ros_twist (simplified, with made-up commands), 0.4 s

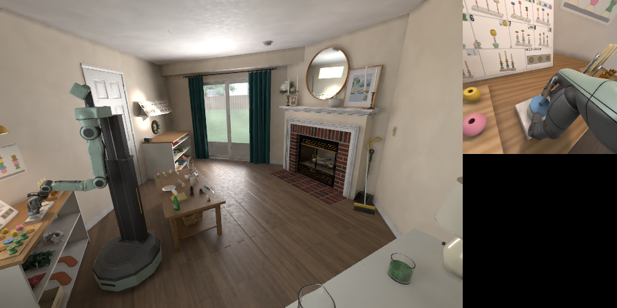R 319 -449 50, 32 -7 -95, -26 -97 -2, 25, tips 22 26 129, 22 86 130, 8 54 76, -13 51 68. Base. Camera 1353 1292 853, -94 -16 -29, -15 99 -4

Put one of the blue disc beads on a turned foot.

twist: {linear: {x: 0.000, y: 0.000, z: -0.002}, angular: {x: 0.00, y: 0.00, z: 0.00}}
gripper: {position: 0.032}
thumb: {thumb_x: -0.004, thumb_y: -0.030, thumb_z: 0.011}
index: {index_x: -0.005, index_y: 0.029, index_z: 0.008}
middle: {middle_x: 0.000, middle_y: 0.000, middle_z: 0.000}
ring: {ring_x: 0.000, ring_y: -0.004, ring_z: 0.003}
cmd_vel: {linear: {x: 0.000, y: 0.000}, angular: {z: 0.000}}
